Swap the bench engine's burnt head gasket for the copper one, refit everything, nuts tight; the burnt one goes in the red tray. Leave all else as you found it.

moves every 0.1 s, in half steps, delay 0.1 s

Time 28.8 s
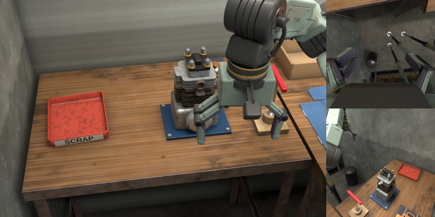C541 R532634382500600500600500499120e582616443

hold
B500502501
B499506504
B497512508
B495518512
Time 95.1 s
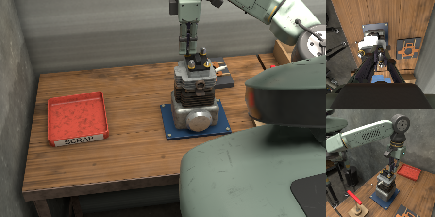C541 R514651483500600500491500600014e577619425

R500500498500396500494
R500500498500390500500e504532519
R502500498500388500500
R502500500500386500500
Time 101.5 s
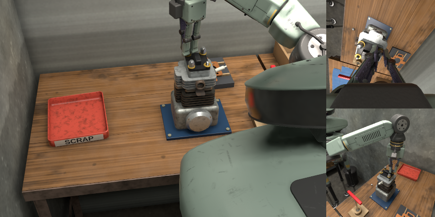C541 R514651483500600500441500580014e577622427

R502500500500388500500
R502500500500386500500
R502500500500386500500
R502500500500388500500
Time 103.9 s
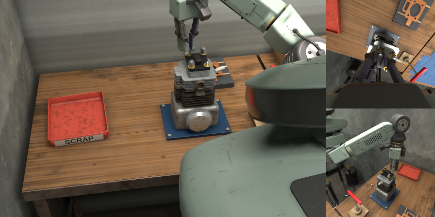C541 R514650483500600500588500547014e577630432

R500500500500502500510
R500500500500510500507
R500500500500530500500
R502500500500556500500
R502500498500582500500
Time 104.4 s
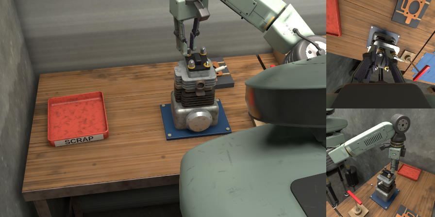C541 R514650483500600500592500538021e577630432

R500500498500602500500
R500502498500610500500
R500500500500614500500
R500500500500614500500e500470480
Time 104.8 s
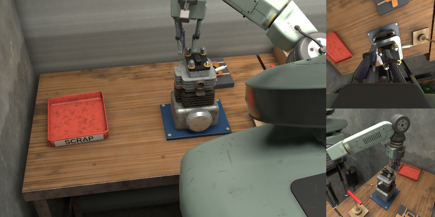C541 R514651483500600500596500470021e577626429

R500500500500614500500
R500500498500612502500e502490492
R500500500502614502500e502498498
R500500500500614500500e502504502
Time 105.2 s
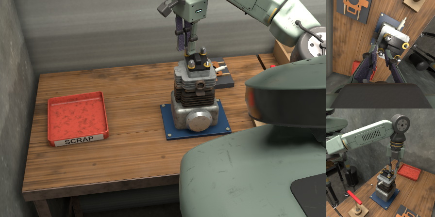C541 R514651483500600500542500409021e577621426

R500498500500614500500
R500500500500614500500e501506504
R500500500500612500500
R500502500500612500500e500502500
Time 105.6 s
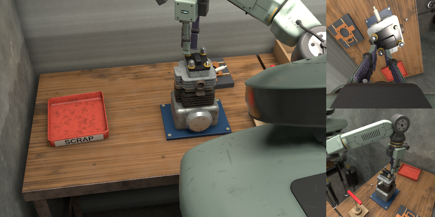C541 R514650483500600500460500408021e577621426

R500500500500612500500e500500498
R500500500500614500500e500504502
R500500500500612500500e500500500
R498500500500614500500e502504500
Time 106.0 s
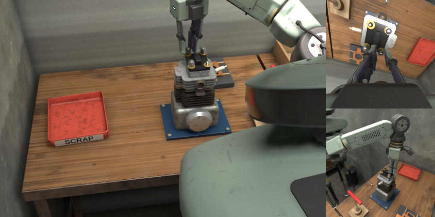C541 R514651483500600500406500467021e577621426

R500500500502614500500e502502500
R500500500500612500500
R500500500500612500500e498498500
R498500500500614500500e500502502
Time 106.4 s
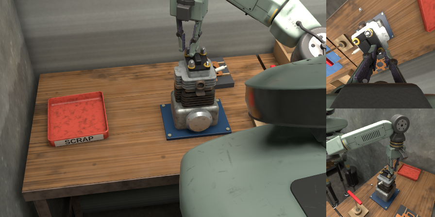C541 R514651483500600500412500547021e577621426

R498500500500614500500e501506504
R498500500500608500500
R498500500500594500487
R500500500500560500500
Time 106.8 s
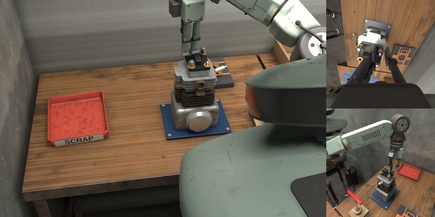C541 R514651483500600500475500597021e577621426

R500500502
R500500500500494500500
R500500500500470500500
R500500500500434500500
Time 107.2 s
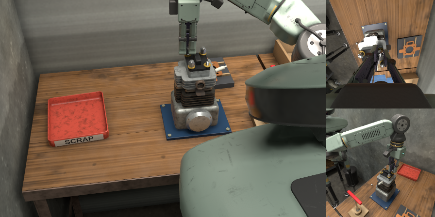C541 R514651483500600500499500600014e577619425

R500500500500404500500
R500500498500392500500e504532519
R500500498500390500500
R502500498500388500500
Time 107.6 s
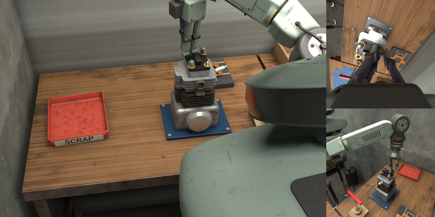C541 R514651483500600500442500581014e577623428

R502498498500390500500
R502498500500386500500
R502498500500388500500
R502498500500390500500e499510506
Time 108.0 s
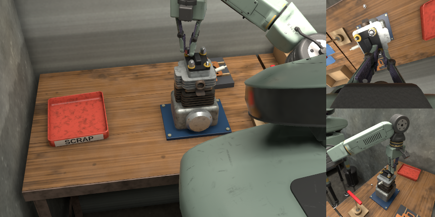C541 R514651482500600500401500512014e578629431

R502498500500390500500e498500502
R502498500500388500500e500498498
R502498500500386500500e498498500
R502498502500386498500e498498500
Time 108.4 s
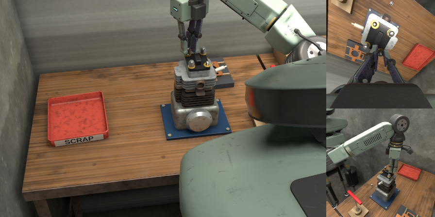C541 R515651483500600500423500436014e578630432

R502498502500388498500e498498500
R502496502500390500500e500498498
R502496502500388500500e498498500
R502496502500388500500e498498500
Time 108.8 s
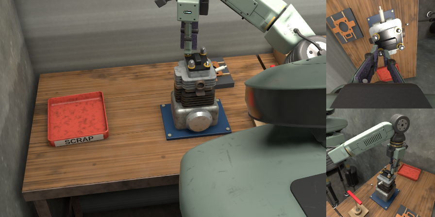C541 R515650483500600500495500400014e577630432

R500496502500388500500e498498500
R500496502500386500500e498496500
R500496502500388500500e498496498
R500496502500388500500e496498499
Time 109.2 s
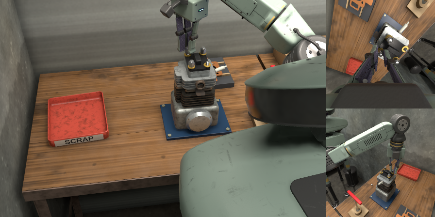C541 R515650483500600500570500429014e577630432

R500496502500388500500e496498501
R498496502502388500500e498498500
R498494502502388500500e498498500
R498494502500388500500e498498498
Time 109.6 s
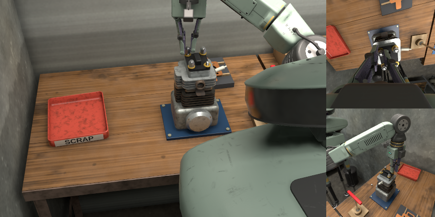C541 R514650483500600500600500503014e577630432

R498494500500396500500
R500500500500432500500e500500500
R500502500
hold
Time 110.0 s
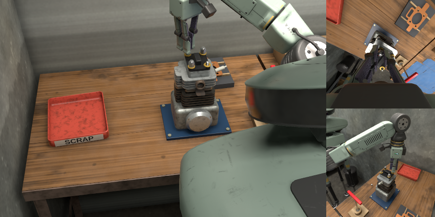C541 R514650483500600500575500566014e576630432

hold
R506484493500506500500
R513468480500518500500e511470480
R531468452500546500500e542464460
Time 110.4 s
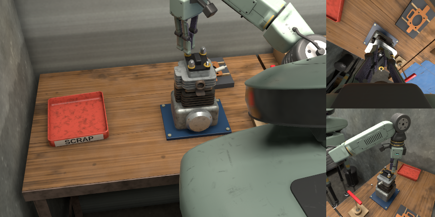C541 R514649483500600500575500566014e576629431

R549480427500570500500e570470444
R560488413500576500500e583474432
R559488411498572502500e578474427
R548494425498578502500
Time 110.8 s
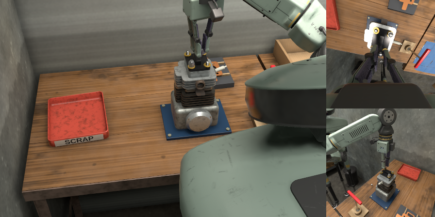C541 R524644469500600501596499529014e589622420

R537508445498588502500e547494453
R528544459496590499500e543508464
R522578468498586502500e546526476
R516598475498578502500e547538482
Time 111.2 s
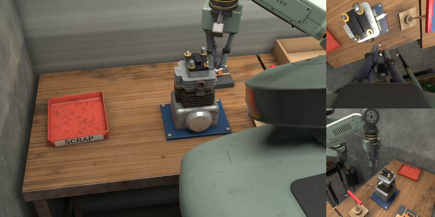C541 R532647456500600501595500468014e601620408

R515604479500574502500e543538483
R515610479500580500500e540544486
R515606479500586500500e536540485
R515610479500592500500e535548491
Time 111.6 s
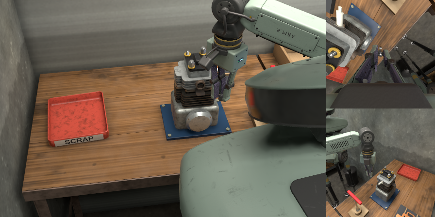C541 R535669451500600500562500422014e610628405

R515608479500590500500e533544489
R513608478500588502500e530552492
R513598480500582502500e525542491
R507576485500562500500
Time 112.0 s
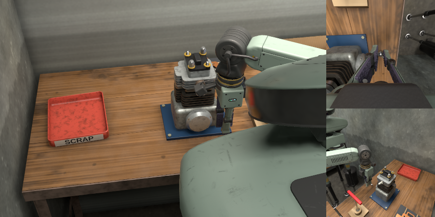C541 R539692447500600500501500400014e617638403

R506554491500540500500
R503536497502518500500
R500526500
R500514500500500500500
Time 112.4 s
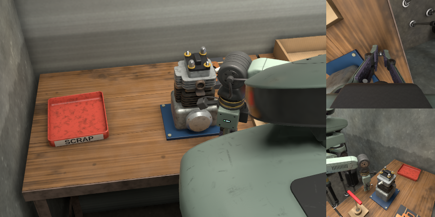C541 R540705445500600500469500405014e620641401

R500504500
hold
hold
R500502500500500500513
hold
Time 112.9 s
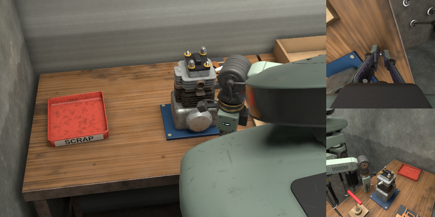C541 R540707445500600500469500405013e620642402

hold
hold
hold
hold
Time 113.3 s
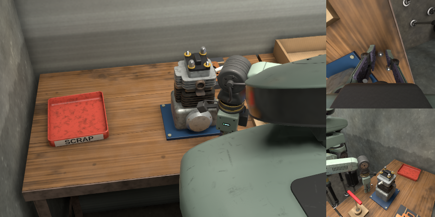C541 R540707445500600500469500405027e620642402

R500490500
R500472500
R499450504500512500494
R494430507500536500500e487476501
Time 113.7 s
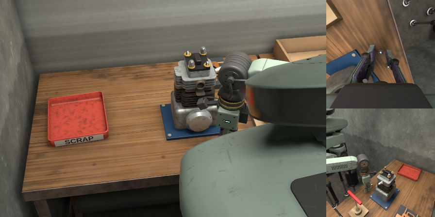C541 R540703445500600500468500405027e620641401

R490416508500556500500e484478507
R487404511498570500500e480480516
R487396513498580500500e475462511
R487392513500582500500e470452506
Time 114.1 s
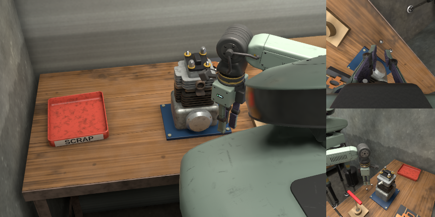C541 R538684447500600500431500428021e617636402

R487394511500580500500e469452503
R487396513500580500500e466462513
R486394515500576500500e464470523
R484394515500566500500e461466520
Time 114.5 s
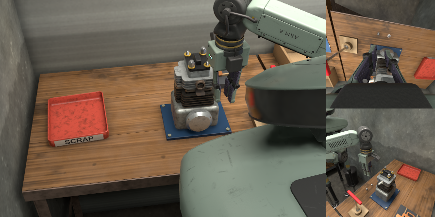C541 R535662450500600500402500479021e610626403

R484408515500564500500e459468519
R482426516500576500500e458466513
R471458530498580500500e455478527
R449488552500578500500e442494551
